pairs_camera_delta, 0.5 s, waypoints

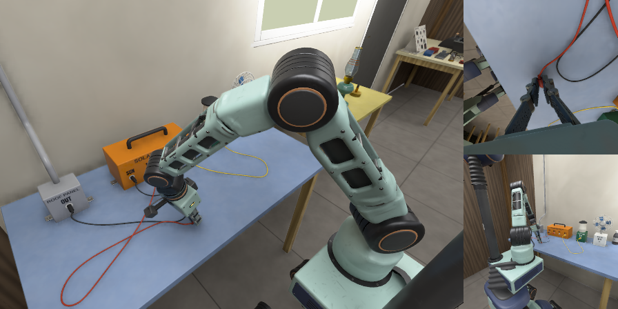R -116 199 783, 15 59 79, -78 -42 46, 11. Base. Camera 680, 6 -79 -61

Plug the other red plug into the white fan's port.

position x=+48 y=-72 z=+52 rotation rx=+0.4 ry=-10.3 rz=-9.3 grip=-11 | base forward=+0 left=+0 turn_left=+0.0
